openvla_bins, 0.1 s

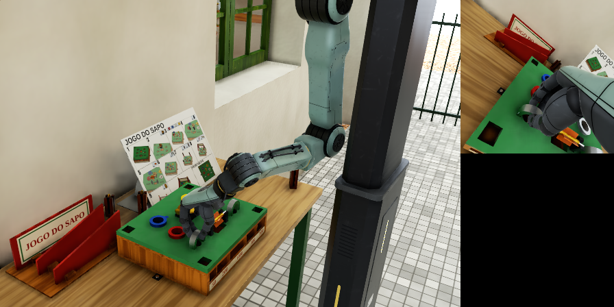R -94 220 1241, -6 90 44, -86 -27 44, 13, tips 19 39 148, 30 70 150, 8 70 149, -14 52 67. Base. Camera 857, 4 -91 -42

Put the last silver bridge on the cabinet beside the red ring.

128 128 128 128 128 128 29 128 126 128 128 129 128 128 129 128 128 128 128 128 128 128
